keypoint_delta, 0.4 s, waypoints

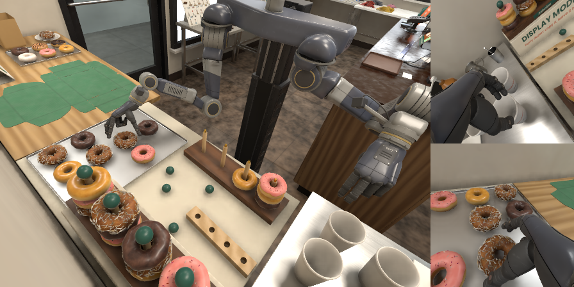R -313 638 698, 10 87 -49, -98 1 -20, 96, tips 15 -12 123, 23 104 125, 6 106 125, -10 40 66, -22 39 59. L 372 431 332, 0 100 0, 65 0 76, 39, tips 15 -20 125, 24 -74 125, 6 -74 125, -10 -40 66, -21 -39 59. Base. Camera 689, 6 68 73, 100 -9 0

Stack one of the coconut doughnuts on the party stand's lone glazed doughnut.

R500525500500500499500500499t500500500i500502500r500500499l500500500 L500500500503501503497501497t500500500i500500500m500500500r500500500l500500499 B500500500
